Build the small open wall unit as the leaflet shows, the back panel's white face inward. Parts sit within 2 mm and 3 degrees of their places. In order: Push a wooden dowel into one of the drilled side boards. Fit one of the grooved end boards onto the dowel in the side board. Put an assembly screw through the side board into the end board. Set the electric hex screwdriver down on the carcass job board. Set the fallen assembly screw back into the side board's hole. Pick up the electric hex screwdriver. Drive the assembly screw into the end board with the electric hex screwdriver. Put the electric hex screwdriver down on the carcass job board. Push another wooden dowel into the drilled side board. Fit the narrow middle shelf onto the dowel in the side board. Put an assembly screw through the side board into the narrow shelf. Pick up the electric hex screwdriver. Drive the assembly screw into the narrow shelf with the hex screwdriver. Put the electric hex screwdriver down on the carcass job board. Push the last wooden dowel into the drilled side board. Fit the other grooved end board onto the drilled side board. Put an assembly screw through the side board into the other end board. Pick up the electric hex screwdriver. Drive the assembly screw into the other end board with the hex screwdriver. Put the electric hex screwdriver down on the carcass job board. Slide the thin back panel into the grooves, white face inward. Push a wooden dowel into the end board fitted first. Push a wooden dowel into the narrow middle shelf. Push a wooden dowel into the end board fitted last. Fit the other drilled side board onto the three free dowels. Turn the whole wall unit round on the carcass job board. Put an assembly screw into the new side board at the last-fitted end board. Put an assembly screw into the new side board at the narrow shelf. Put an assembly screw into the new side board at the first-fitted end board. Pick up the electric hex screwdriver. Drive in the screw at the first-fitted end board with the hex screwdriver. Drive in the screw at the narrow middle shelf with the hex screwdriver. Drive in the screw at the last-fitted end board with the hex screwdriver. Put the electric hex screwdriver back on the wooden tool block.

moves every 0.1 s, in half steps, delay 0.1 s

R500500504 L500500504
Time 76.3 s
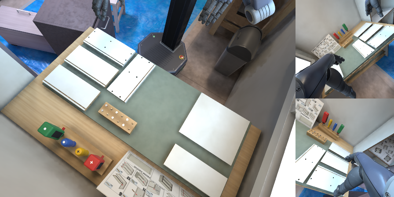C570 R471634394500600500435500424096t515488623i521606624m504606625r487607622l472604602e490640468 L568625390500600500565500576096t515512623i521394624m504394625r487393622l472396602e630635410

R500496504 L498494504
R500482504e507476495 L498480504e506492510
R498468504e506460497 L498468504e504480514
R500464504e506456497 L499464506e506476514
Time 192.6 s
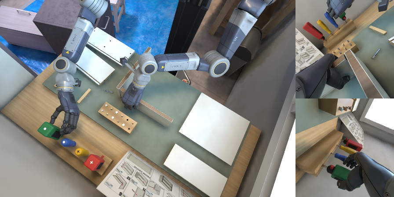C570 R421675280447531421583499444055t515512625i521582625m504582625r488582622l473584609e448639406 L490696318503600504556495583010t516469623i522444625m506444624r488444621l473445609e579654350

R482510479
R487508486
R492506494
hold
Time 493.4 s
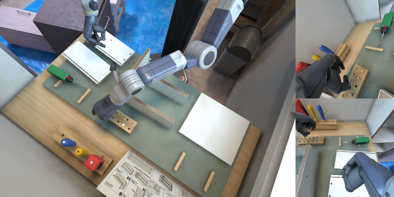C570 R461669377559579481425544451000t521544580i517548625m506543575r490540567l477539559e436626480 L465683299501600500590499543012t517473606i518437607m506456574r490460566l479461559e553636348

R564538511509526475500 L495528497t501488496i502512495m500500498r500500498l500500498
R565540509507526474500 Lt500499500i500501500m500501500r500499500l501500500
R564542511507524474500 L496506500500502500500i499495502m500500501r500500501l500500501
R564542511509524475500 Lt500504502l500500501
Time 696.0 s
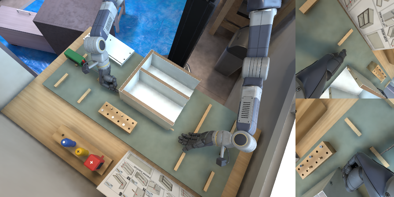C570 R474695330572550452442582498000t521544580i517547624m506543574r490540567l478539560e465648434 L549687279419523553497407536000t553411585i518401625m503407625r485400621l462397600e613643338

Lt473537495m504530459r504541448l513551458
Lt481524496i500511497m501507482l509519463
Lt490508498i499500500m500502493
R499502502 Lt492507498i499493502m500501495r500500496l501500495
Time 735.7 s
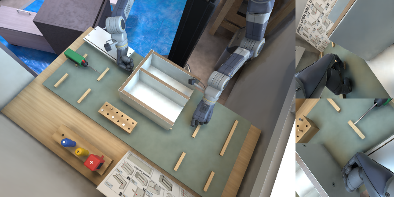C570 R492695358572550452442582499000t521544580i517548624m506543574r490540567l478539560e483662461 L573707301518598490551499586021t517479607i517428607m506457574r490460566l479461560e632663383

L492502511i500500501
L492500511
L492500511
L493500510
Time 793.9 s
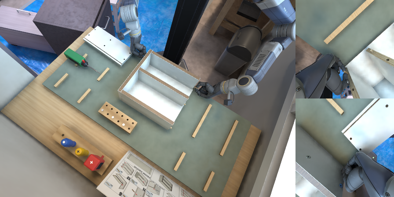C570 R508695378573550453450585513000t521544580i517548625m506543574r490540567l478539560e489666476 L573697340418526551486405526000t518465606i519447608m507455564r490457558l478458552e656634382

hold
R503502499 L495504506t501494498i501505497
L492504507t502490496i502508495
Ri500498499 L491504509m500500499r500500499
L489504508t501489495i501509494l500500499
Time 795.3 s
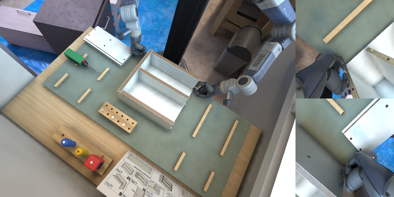C570 R508695378573550453450585513000t521544580i517547624m506543574r490540567l478539560e489666476 L572697341418525551487404526000t517465606i522447608m507455563r490457556l478458551e655635382

Ri500499500
Lt503489496i502509495
Lt502492497i501507496
Lt501497499i501503499
R502502501 L495504506t500501500i500499500
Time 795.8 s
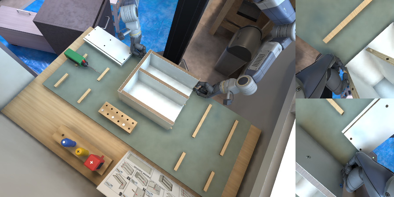C570 R508695378573550453450585513000t521544580i517547624m506543574r490540567l478539560e489666476 L572697340418526551487405526000t517464606i519447608m507455563r490457556l478458551e656635382

R501502503 Lt500503500i500498500
R498502504 L495504504t500504501i499496500
R498502504 Lt500505501i499495500
R496502503 L498504504t500502500i499491500m500501505r500502503l500501504
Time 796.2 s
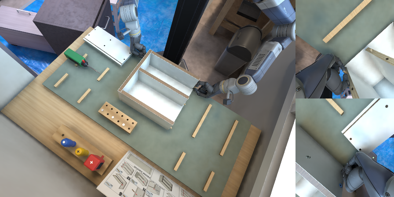C570 R508695379573550453450586513000t521544580i517547624m506543574r490540567l478539560e488666476 L572697341418526551486405527003t517469607i519445608m507455563r490457556l478458551e656635382

R495502504 L499506502i499490500m500502507r500501503l500501503
R495504504 Lt500499500i498489500m500502507r500502506l501502506
R494504503i500501500 L503510499i498489500m500500502r500500504l501500503
R492504503 L507510495i499489500m500500502r500500504l500500503
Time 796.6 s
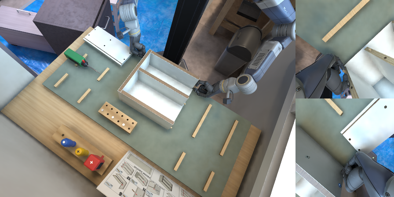C570 R507695380573550453450586513000t521544580i518546624m506543574r490540567l478539560e488665477 L571696341418526551487405527003t517468606i518441607m507457570r490459562l478460557e656634382

R487504507 L517508489t501501501m500500502r500500502l500500502
R484504509 L528506481i498489501r500500502
R490502506 L533504477i498489501m499499503
L528500481i498490502r500501501l501500501
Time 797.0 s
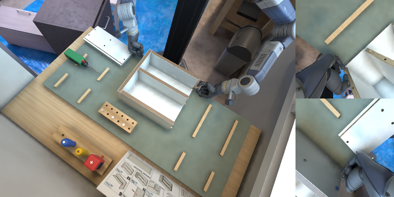C570 R505695381573550453450586513000t521544580i518545624m506543574r490540567l478539560e486665478 L575695339418526552487405527006t518468607i518437606m507457572r490459564l478460559e656634382

L517502489r500501501
Lr500501501
R496504503 Li499497501
hold
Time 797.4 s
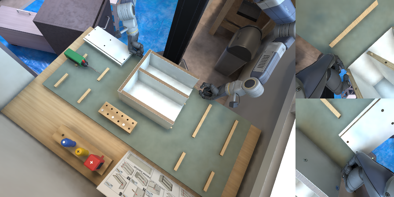C570 R505695381573550453450586513000t521544580i518545624m506543574r490540567l478539560e486664478 L577695337418525551487404526009t518469607i517433608m506456574r490460566l479460559e656633382

Li500499501
hold
Ri500502501 Li500501500
L502504501
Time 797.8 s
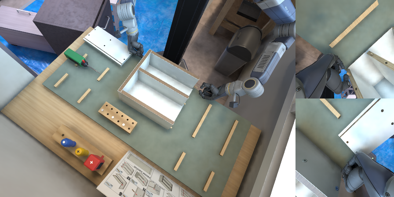C570 R505695381573550453450586513000t521544580i518545624m506543574r490540567l478539560e486664479 L577695337418525551487404526008t518469607i517434609m506456574r490460566l479460559e656633382

L502502501i500501500
Ri499501500 L505496498e503492495
L510488494i500501499
L511480492i500502499
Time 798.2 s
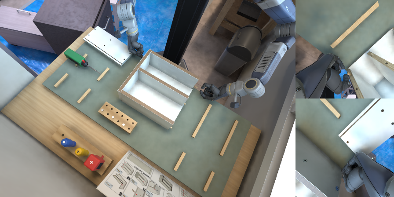C570 R505695381573550453450586513000t521544580i518546624m506543574r490540567l478539560e486664479 L579694336418525551487404526008t518468607i518435608m506456574r490460566l479460559e657632381

L514474491
L513476493i500502500
Ri500502501 L510482494
hold
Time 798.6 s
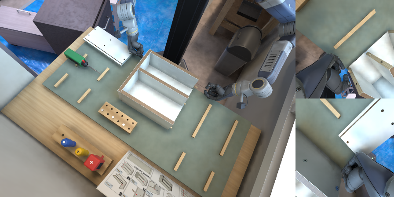C570 R505695381573550453450586513000t521544580i518546624m506543574r490540567l478539560e486664479 L582689334418525551487404526007t518468607i518437608m506457574r490460566l479460559e659629381

L500500500
hold
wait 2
Lt512495502i500495503m500500505r500500502
Lt534478499i497465510m499489532r499500517l500501506
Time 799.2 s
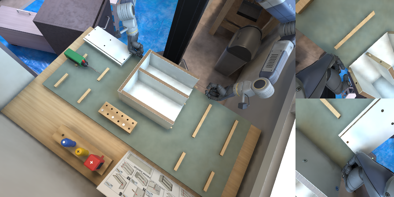C570 R505695381573550453450586513000t521544580i518547624m506543574r490540567l478539560e486664479 L582688334418525551487404526006t521468608i518436609m506457575r490460566l479460559e659629381

Lt544461488i504436500m497446551r496473548l496494529
Lt533449475i506434485m498403528r493422545l488461544
Lt506449468i508462483m500405492r494403513l478425522
Lt488463476i506480488r496426483l485426495
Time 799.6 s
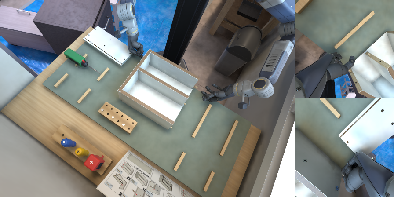C570 R505695381573550453450586513000t521544580i518547624m506543574r490540567l478539560e486664479 L581687335418524552488404526020t568414586i519377613m503381625r484388619l463422606e659629381

Lt490483488i503485490m501475487r500475487l495462486
Lt495498500i500496498m500485492r500497498l500492494
Lt499515510i497521513m499521502r501526515l500505504
Lt491529513i495551517m501564483r504570511l507540513
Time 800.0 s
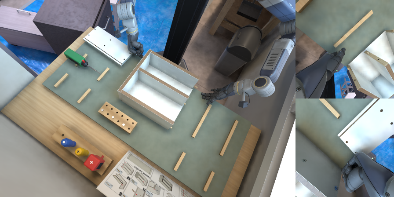C570 R505695381573550453450586513000t521544580i518547624m506543574r490540567l478539560e486664478 L582687334418526551486404526004t556401579i520380617m504384626r483368610l459384592e659629381

Lt479541508i498572508m502571458r506591475l516572493
Lt469542496i500554501m502547450r506566449l516566465
Lt477530494r503525455l505535458
Li500506498l505507477
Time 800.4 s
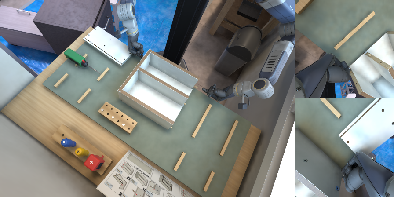C570 R505695381573550453450586513000t521544580i518547624m506543574r490540567l478539560e486665479 L582689334418525551487404526000t531445585i517449626m506455581r490460578l473460575e659629381

Lt494505498i500502499m500501497r500500494l503500494
Lt498501498l501499497
L497508501499500497500t499501498i500499500
L495514502497500494500
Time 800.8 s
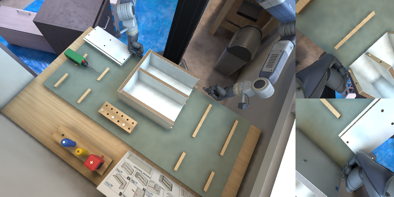C570 R505695381573550453450586513000t521544580i518547624m506543574r490540567l478539560e486664479 L582689334418526551486404526000t523457582i517454624m506457575r490460567l478461560e659629381

L493520501492502489500i500498501
L493524501490502488500t499499499i500498501
L495524502492500489500
L496518503496500491500t498499499
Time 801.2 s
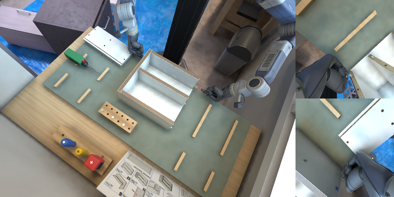C570 R505695381573550453450586513000t521544580i518547624m506543574r490540567l478539560e486664479 L581694334421535550479407531000t522456581i518452625m506457575r490460566l478461560e658629380

L497510501
Lt499500500
hold
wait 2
R500502500 L494502508498498499500
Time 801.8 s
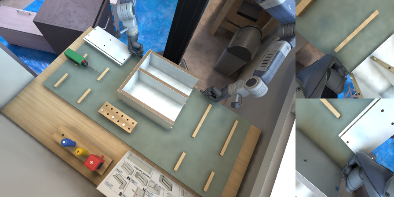C570 R505695381573550453450586513000t521544580i518547624m506543574r490540567l478539560e486664479 L581695334422537550477408532000t521456580i518452625m506457575r490460566l478461560e658629379

R504502497500498500500 L491502513e504498505
R509502496 L490502515
R510502494 L490500511
R510502494 L490500511
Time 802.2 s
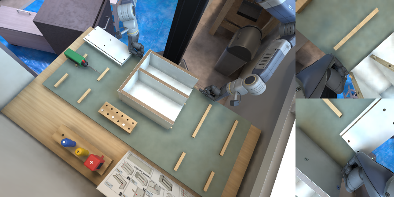C570 R506695380574550454450586513000t521544580i518547624m506543574r490540567l478539560e487665477 L580695336421538549477408532000t521456580i518452625m506457575r490460566l478461560e659629380

R509504496 L487500511
R505504498 L485502512
R507502499 L485502512
R510502498i499501500 L482502513502500501500
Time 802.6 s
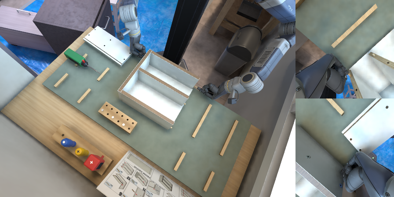C570 R508695379573550454450585513000t521544580i518547624m506543574r490540567l478539560e488666476 L577695337421538549476409533000t521456580i518452625m506457575r490460566l478461560e659629380

R514502496498498499500 L475502516502500501500
R516504495 L471500521i499500500
R521504495i499502501 L466500525
R523504494 L463500528
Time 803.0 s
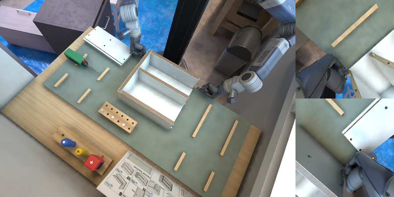C570 R508695378572551453449585513000t521544580i517547624m506543574r490540567l478539560e488666476 L577695338421539548475409533000t521456580i517452625m506457575r490460566l478461560e659629381

R527504492 L459502530
R530506491i499500500 L455502533
R533506488i500499500 L453500534i500501500
R535506489 L449500537
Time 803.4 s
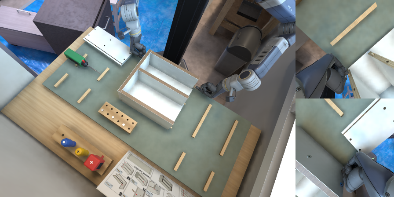C570 R508694378571552453448584514000t521544580i517549625m506543574r490540567l478539560e488666475 L575695339421540547474409533000t521456580i517451625m506457575r490460566l478461560e658629381

R538506488 L448502538
Ri500497499 Li500502499
R535508489 Li500503499
R527508492 L460500529
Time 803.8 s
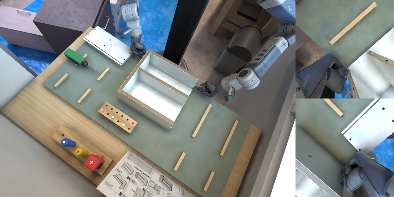C570 R508694378571552453447584514000t521544580i517550625m506543574r490540567l478539560e488666475 L575696339421540546473410533000t521456580i517451625m506457575r490460566l478461560e658630381

R521508495i501496499 L470500523e496504495
R510508498 L481502515
R501508503i501495498 L493502505
R491506509 L505500496
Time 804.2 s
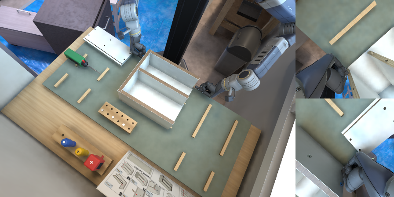C570 R508695379572551453449585513000t521544580i517549625m506543574r490540567l478539560e488666476 L575696339421539548475409532000t521456580i517452625m506457575r490460566l478461560e658629380

R485504512i500498499 L518500487
R482502513i500499500 L527502483
R484502509i500501500 L525502484i500499500
L514502491
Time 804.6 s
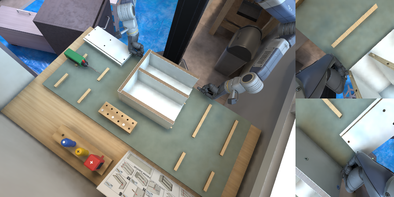C570 R505695381574550454450586512000t521544580i518544623m506543574r490540567l478539560e485665478 L579695336421537549476408532000t521456580i517454624m506457575r490460566l478461560e659629380

Ri499504501 Li500498501
Ri500501501
hold
Ri500499500
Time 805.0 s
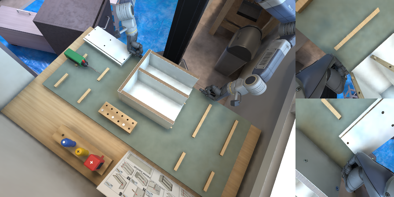C570 R504695381574550454450586512000t521544580i517547624m506543574r490540567l478539560e485665478 L580695335421537549476408532000t521456580i517452625m506457575r490460566l478461560e659629380

Ri499501500
R498500504 L499500502
R495488506 L504490497498502499500
R492474507499498502500i500502501e515506485 L507478495494504499500
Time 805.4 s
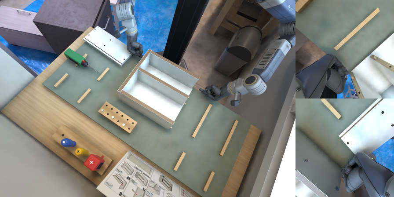C570 R504694381574550454450586512000t521544580i518545624m506543574r490540567l478539560e485665478 L581695335421537549476408532000t521456580i517452625m506457575r490460566l478461560e659628380

R486458509497496505500i500502501 L510460494488510498500
R481450510496492512500 L511444492484516496500e516462495
R479456509493486517500 L508434493478520495500e518456496
R480466508491482522500 L503428495475522496500e518456500
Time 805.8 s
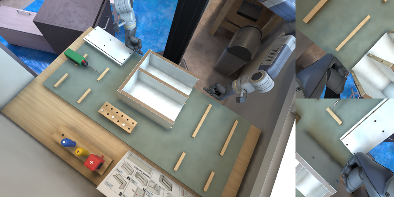C570 R501684382572553456444582507000t521544580i518547624m506543574r490540567l478539560e485665476 L584685333427544552478413544000t521456580i517452625m506457575r490460566l478461560e662620380

R478472507489480526500 L502426496473524495500e513460500
R478474507488478527500 L499428497473524495500e512462502
R480476508488478527500 L493438496475524496500
R480476508488478527500 L482448495475524496500
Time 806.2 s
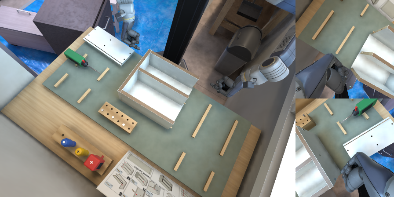C570 R496678384567564463428569491000t521544580i518547624m506543574r490540567l478539560e478662477 L585669332439558553484425564000t521456580i517452625m506457575r490460566l478461560e665611379

R478476507488478527500 L466462496473524495500
R478478507488478527500 L455474495473522495500
R480478508488480527500 L451480494473522495500
R479476509489480526500 L450482496473524495500
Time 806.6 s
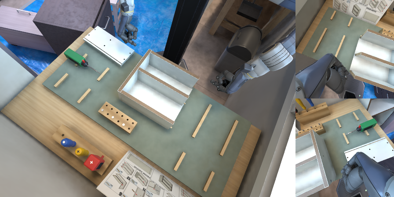C570 R492672385558574467419551472000t521544580i518547624m506543574r490540567l478539560e471658480 L578662330451571550494440580000t521456580i517452625m506457575r490460566l478461560e663607373

R479478509489480526500 L449482498473524495500
R482480509490482524500 L449482498473522495500e484488471
R487486507493486517500 L449482498475522496500e482484470
R491492504496490512500 L449484498475522496500
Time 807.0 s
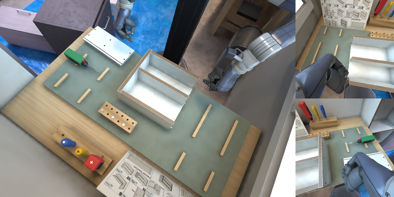C570 R488667386548582468416532456000t521544580i518547624m506543574r490540567l478539560e466654483 L567658329463583542508458590000t521456580i517452625m506457575r490460566l478461560e658604364

R494498503 L449488498473524495500
L449492498473524495500
L450496501473522495500
L449498503473522495500
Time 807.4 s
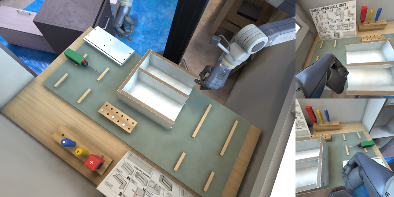C570 R487666386546583469416529453000t521544580i518547624m506543574r490540567l478539560e466653484 L557655327473592530523476594000t521456580i517452625m506457575r490460566l478461560e651602355

L448500504473524495500e476492476
L450502505473524495500
L450502505473522495500
L450502505473522495500
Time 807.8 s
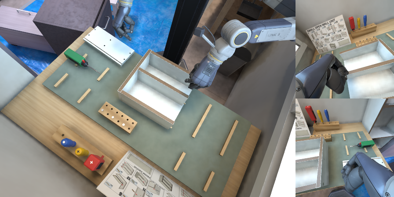C570 R487666386546583469416529454000t521544580i518547624m506543574r490540567l478539560e466653484 L546655327482597515540494592000t521456580i517452625m506457575r490460566l478461560e642601347

L450502505473524495500
L450502505473524495500
L452504504475522496500e478498486
L457502504477518497500
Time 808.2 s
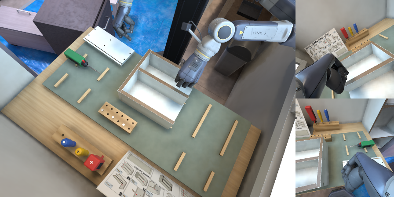C570 R487666386546583469416529454000t521544580i518547624m506543574r490540567l478539560e466653484 L536655327487599497556509582000t521456580i517452625m506457575r490460566l478461560e632601341

L469502504483514498500
L480502503490510497500
L490502502494504499500
hold
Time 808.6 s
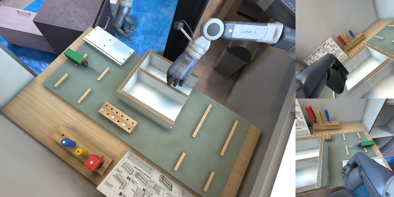C570 R487666386546583469416529454000t521544580i518547624m506543574r490540567l478539560e466653484 L530655326489599488564517575000t521456580i517452625m506457575r490460566l478461560e628601339

L498502504500500500500
hold
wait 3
R497504505
hold
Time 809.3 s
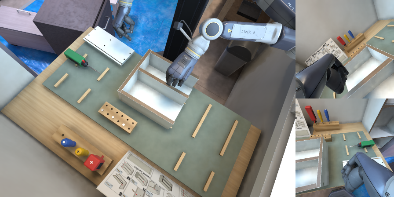C570 R487666386546583469416529454000t521544580i518547624m506543574r490540567l478539560e466653484 L530656326489599487564517575000t521456580i517452625m506457575r490460566l478461560e628601339

hold
hold
Lt500500502i499497501
Lt499502518i499483504m500499511r500501504l500501501
Lt497519538i500463504m499489531r499499524l501503514
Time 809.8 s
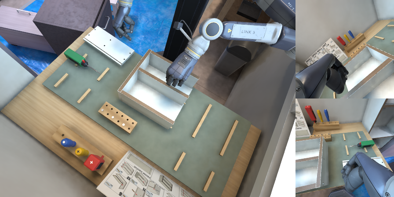C570 R487666386546583469416529454000t521544580i518547624m506543574r490540567l478539560e466653484 L530656326489599487564517575000t520456586i517446626m506457578r490460567l478461560e628601339

Lt496542540i502455500m498461546r498472550l499490538
Lt496551523i505462496m498441536r498445549l495457545
Lt498535505i504478495m499457516r498437526l494435525
Lt499518497m500476501r500465505l496451504
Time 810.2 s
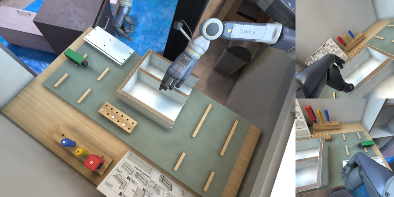C570 R487666386546583469416529454000t521544580i518547624m506543574r490540567l478539560e466653484 L530656326489599487564517575089t516505625i520398625m504404626r488410624l474422610e628601339

Lm500490499r500483498l499476494
Ll500491496
hold
Rt500500501i499502501
